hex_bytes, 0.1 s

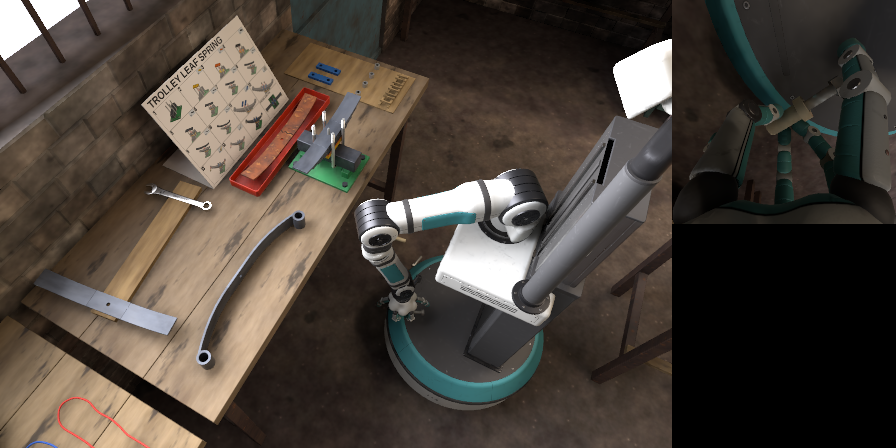R 243 1608 626, 13 99 -1, -5 0 -100, 18, tips 0 -15 147, 89 -29 145, 10 14 146, -10 15 146, -89 -29 145. Base. Camera 1923, 0 85 53, 100 0 0

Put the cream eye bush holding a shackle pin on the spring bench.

7F77FA7D881781574FFBB800800800800800800800800800800800800800800800800800800
